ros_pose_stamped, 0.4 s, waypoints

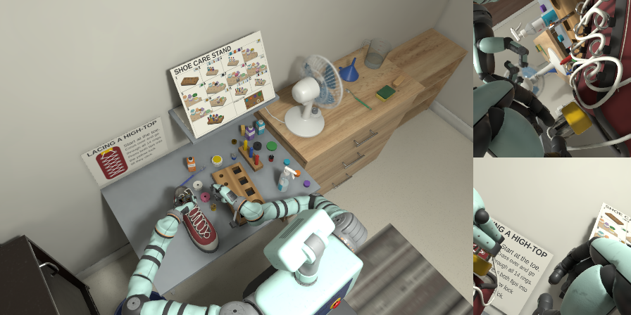R 558 -16 202, 74 31 -60, 64 -4 76, 6, tips 15 26 90, 15 53 92, 5 37 62. L 617 82 206, 88 -37 -29, 40 92 3, 6, tips 15 -26 90, 15 -53 91, 5 -37 61. Base. Camera -18 365 1505, 42 -36 -83, -62 -78 3
right_pose: {position: {x: 0.5578, y: -0.0163, z: 0.2021}, orientation: {x: 0.598, y: 0.667, z: 0.402, w: 0.191}}
right_gripper: {position: 0.0060}
right_thumb: {thumb_x: 0.0147, thumb_y: 0.0262, thumb_z: 0.0905}
right_index: {index_x: 0.0152, index_y: 0.0529, index_z: 0.0917}
right_middle: {middle_x: 0.0048, middle_y: 0.0368, middle_z: 0.0623}
left_pose: {position: {x: 0.6170, y: 0.0817, z: 0.2057}, orientation: {x: 0.172, y: 0.785, z: -0.110, w: 0.585}}
left_gripper: {position: 0.0062}
left_thumb: {thumb_x: 0.0147, thumb_y: -0.0260, thumb_z: 0.0903}
left_index: {index_x: 0.0150, index_y: -0.0530, index_z: 0.0915}
left_middle: {middle_x: 0.0054, middle_y: -0.0366, middle_z: 0.0610}
base: {forward: 0.0000, left: 0.0000, turn_left: 0.000}

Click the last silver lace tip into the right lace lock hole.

right_pose: {position: {x: 0.5577, y: -0.0163, z: 0.2022}, orientation: {x: 0.597, y: 0.667, z: 0.403, w: 0.192}}
right_thumb: {thumb_x: 0.0147, thumb_y: 0.0262, thumb_z: 0.0904}
right_index: {index_x: 0.0153, index_y: 0.0523, index_z: 0.0917}
right_middle: {middle_x: 0.0048, middle_y: 0.0368, middle_z: 0.0624}
left_pose: {position: {x: 0.6000, y: 0.0903, z: 0.2163}, orientation: {x: 0.161, y: 0.789, z: -0.119, w: 0.581}}
left_gripper: {position: 0.0058}
left_thumb: {thumb_x: 0.0146, thumb_y: -0.0260, thumb_z: 0.0910}
left_index: {index_x: 0.0149, index_y: -0.0527, index_z: 0.0915}
left_middle: {middle_x: 0.0054, middle_y: -0.0367, middle_z: 0.0624}
